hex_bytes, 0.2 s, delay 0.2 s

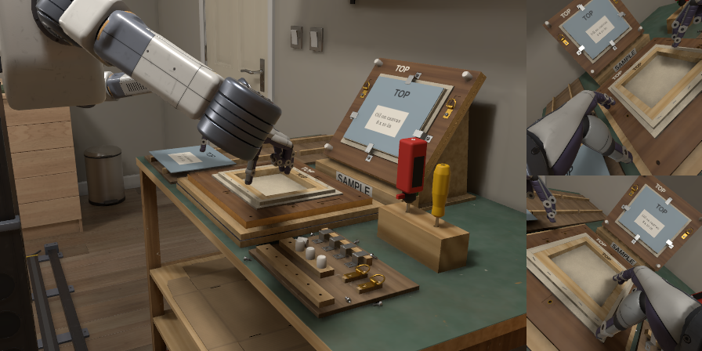R 8 379 1210, -5 99 12, 76 -4 65, 95, tips 15 -8 124, 24 102 126, 6 102 125, -10 40 66, -21 39 60. L -111 378 1456, 6 99 -11, -98 4 -18, 95, tips 15 8 124, 24 -102 125, 6 -102 126, -10 -40 66, -22 -39 60. Base. Camera 493, 0 30 95, 100 0 0

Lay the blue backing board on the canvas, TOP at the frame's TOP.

80F7C77FA80183A9120008008008008008008008008008008008008008008008007D083B7F07FE8296E9000800800800800800800800800800800800800800800800800800800
